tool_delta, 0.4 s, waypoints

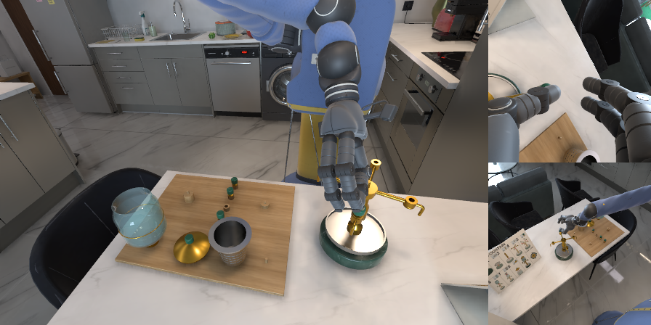R 174 322 312, 1 72 -69, -68 -50 -54, 29, tips 0 -24 175, 15 27 178, -15 28 178. Base. Camera 1343, -4 59 81, 100 7 0

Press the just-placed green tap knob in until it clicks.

R503519471495498508537t500467504i500503500m500503500 B500500500
